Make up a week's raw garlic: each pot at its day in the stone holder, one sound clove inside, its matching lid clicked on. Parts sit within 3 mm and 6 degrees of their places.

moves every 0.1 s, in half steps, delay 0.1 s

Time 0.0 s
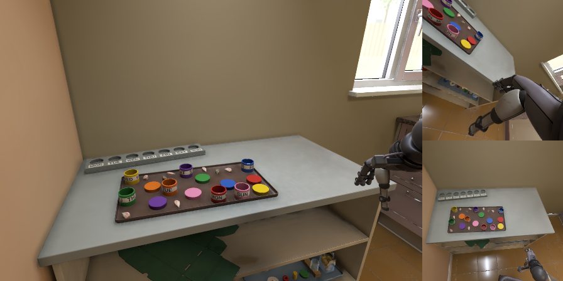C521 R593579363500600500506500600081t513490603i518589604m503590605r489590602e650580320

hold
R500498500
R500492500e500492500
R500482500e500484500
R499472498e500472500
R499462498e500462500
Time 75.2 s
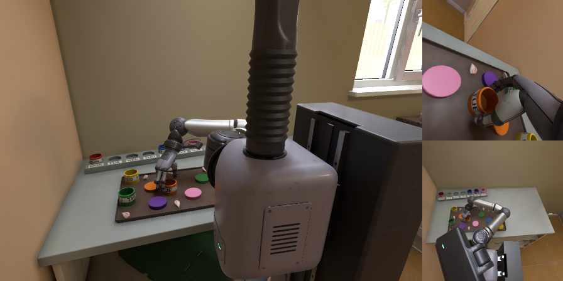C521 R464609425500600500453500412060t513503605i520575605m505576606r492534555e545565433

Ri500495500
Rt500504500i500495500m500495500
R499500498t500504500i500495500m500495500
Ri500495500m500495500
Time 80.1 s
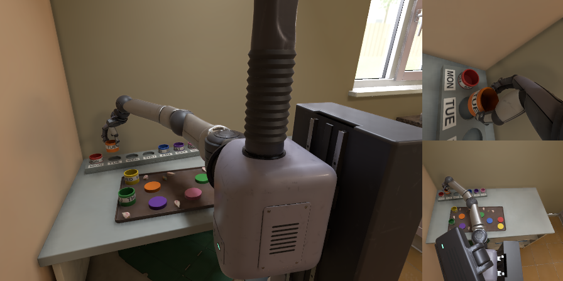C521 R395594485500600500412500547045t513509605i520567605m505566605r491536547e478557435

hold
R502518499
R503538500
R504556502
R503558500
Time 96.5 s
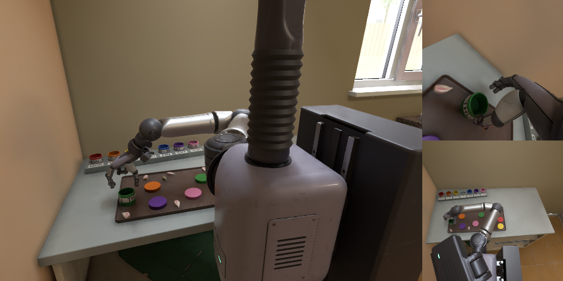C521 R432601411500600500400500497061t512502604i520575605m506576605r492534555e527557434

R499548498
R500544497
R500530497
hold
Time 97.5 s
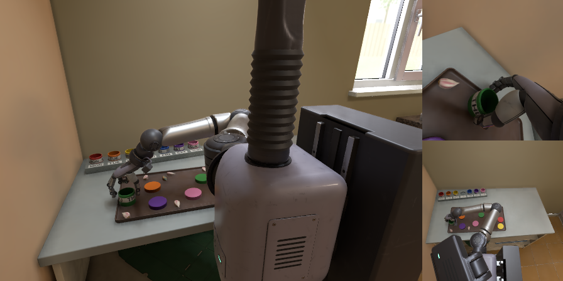C521 R432609411500600500400500496059t513503604i520574605m505575605r492534555e526557435

Rt500506500i500495500m500495500
Rt500501500i500495500m500495500
Ri500498500m500495500
Rt500503500m500499500
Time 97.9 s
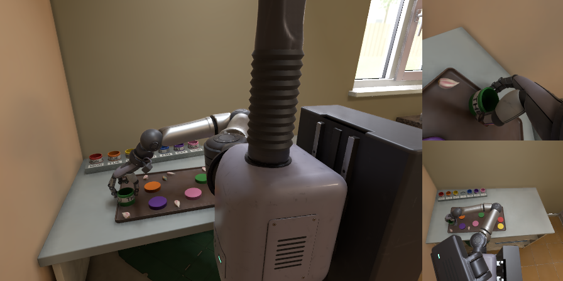C521 R432609411500600500400500496048t512508604i520568605m505568605r492534555e526557435

Rt501509500i499498500m500499500r500500499
Rt501514499i499496500m500497499r500500497
R502498499t501514499i499495500m500496499
R500488497i500493500m500494499
R499472498r500500498
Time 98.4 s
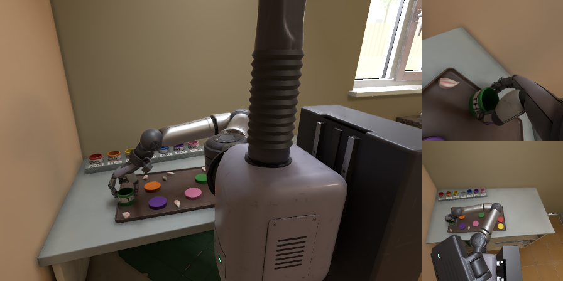C521 R432609411500600500400500496046t513510604i520568606m505569605r492534553e526557434

R498450501t500512499i499493499r500500498
R499432508500502500500r500500498
R499422534500506500500
R498424564500512500500r500500498
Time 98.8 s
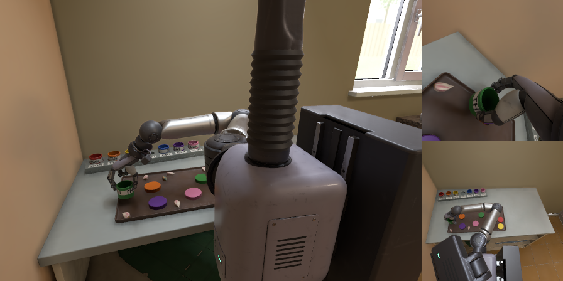C521 R432603412500600500400500497046t512510604i520568605m506568605r492534551e527557434

R496444596500518500500
R495468618499520498500
R496486630500522500500r500501498
R495496636502524499500
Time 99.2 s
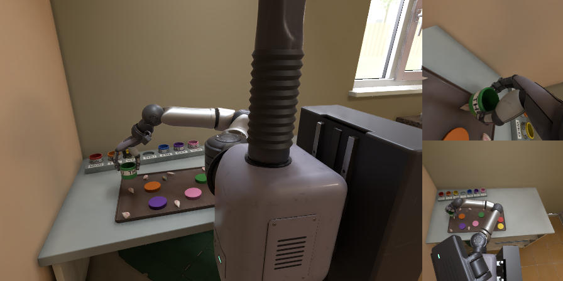C521 R431592428500600499400500506046t512510604i520568605m506568605r492534549e528557434

R495498636502524499500
R495500636502524499500
R493500637500524500500r500501499
R493500637501524502500
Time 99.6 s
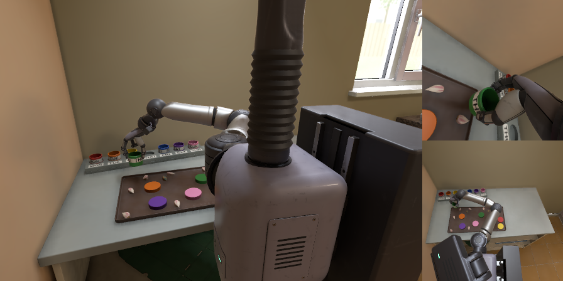C521 R431592448501600499402501518046t512510604i520568605m506568605r492535547e526557434

R495498636501524502500
R495498636503524500500
R495498636503524500500
R494498632502524499500
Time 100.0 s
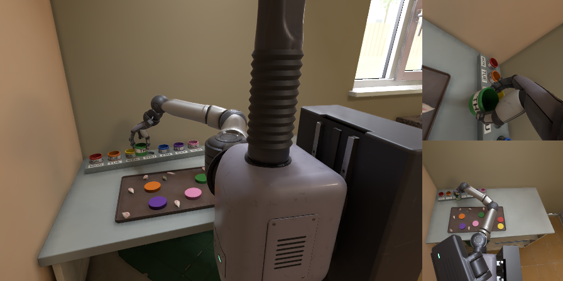C521 R430592474500600499406500533046t512510604i520568605m506568605r492536547e520558436

R494500622502522499500
R495502605503520500500
R495506576503514500500
R499508550503510500500
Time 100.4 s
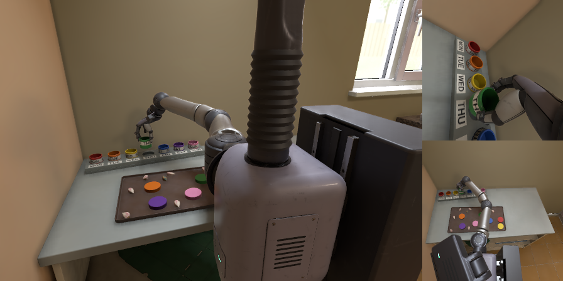C521 R429593494500600499410501544046t512510604i520568605m506568605r492536547e507557436

R499506524
hold
hold
hold
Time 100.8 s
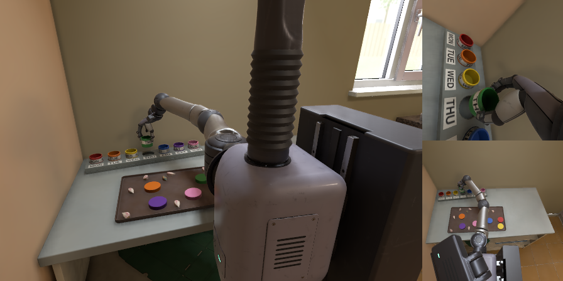C521 R429594499500600500412500547046t512510604i520568605m506568605r492536547e501557436

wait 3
R500518497
R502536496
R502552496
R502554496
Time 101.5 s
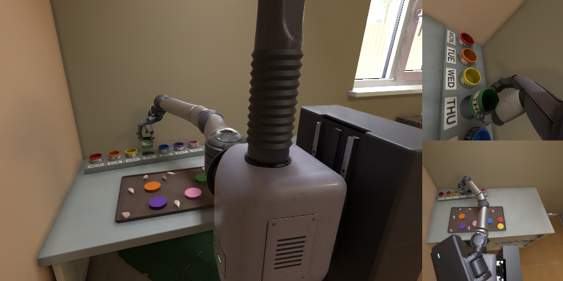C521 R429596499500600500412500547046t512510604i520568605m506568605r492536547e501558436

R502546496
R502536496
R500528497
R500524497
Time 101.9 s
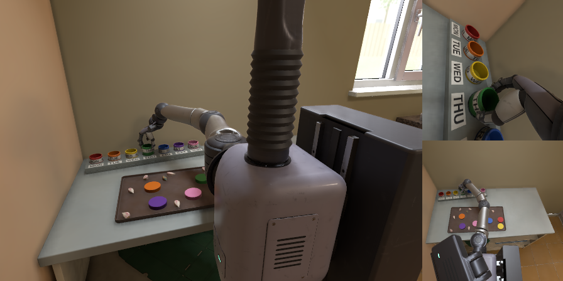C521 R429605498500600500412500547046t512510604i520568605m506568605r492536547e502559436

R500516497
hold
hold
R500502497500500500500
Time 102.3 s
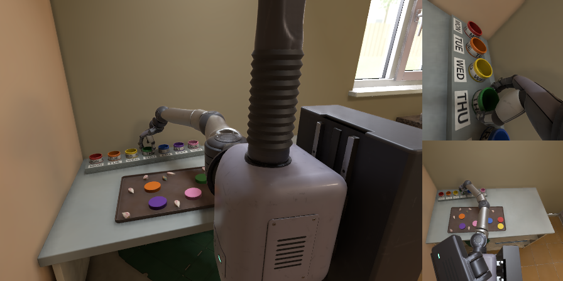C521 R429608498500600500412500547045t512510604i520568605m505568605r492536547e502559436

hold
Rt502513499i500494500m499494499
Rt501506500i500497500m500497500
R499500498t500499500i499500500m501500500
Rt500498500i500501500m501501500
Rt500497500i500503500m500503500
R500492497t500497500i500504500m500504500
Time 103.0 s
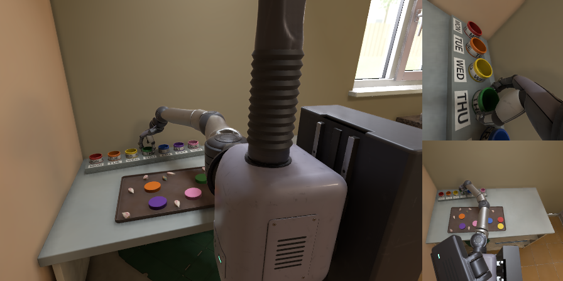C521 R429608498500600500412500547048t512508604i520569605m506569605r492536547e502559436

R500476497t500495500i500506500m500506500r500499502
R502456493i500505500m500505500r500499504
R504434486t501497500r500499504
R509432467r500499505
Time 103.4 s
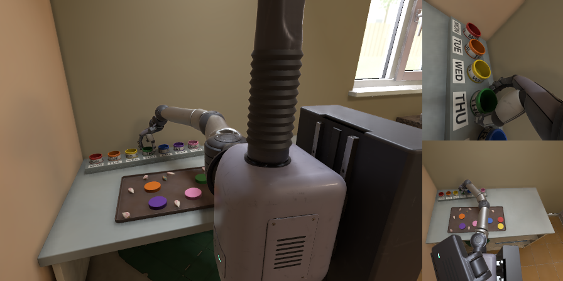C521 R429605498500600500412500547058t512504604i520574605m506575605r492535548e503559436

R517446439r500499505
R521468428
R521486431r500500503
R515494452
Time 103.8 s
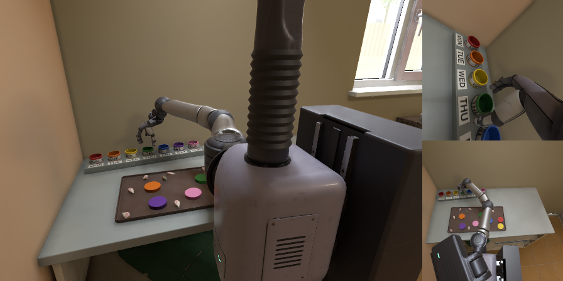C521 R430596493500600500412500547060t513503604i520575605m506576605r492534554e511558436

hold
hold
hold
hold
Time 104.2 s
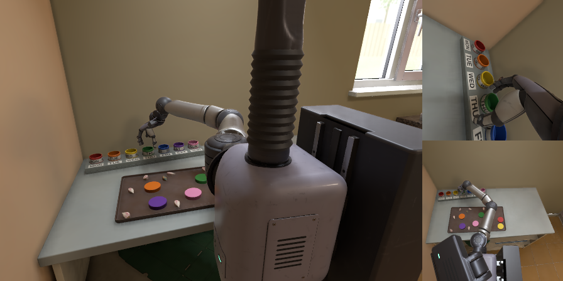C521 R433595485500600500412500547061t513503604i520575605m506576605r492534556e517557436

hold
Rt500499500i499502500m499495499
Rt500495500i497507500m498481492
Rt500490499i495511499m499465474
Rt500489499i494511499m500467462
Rt500491499
